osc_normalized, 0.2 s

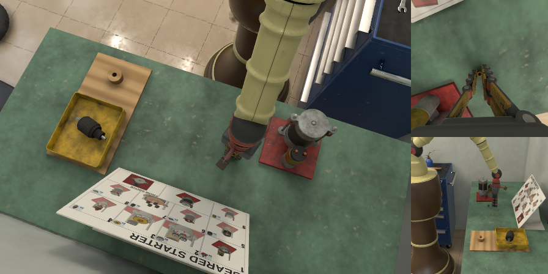R 653 -23 864, 0 0 -100, -38 -92 0, 11. Base. Camera 871 -75 1741, -27 -5 -96, -23 97 1

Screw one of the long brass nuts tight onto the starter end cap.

[0.001, 0.001, 0.118, 0.000, 0.000, 0.000, 1.00, 0.000, 0.000, 0.000]
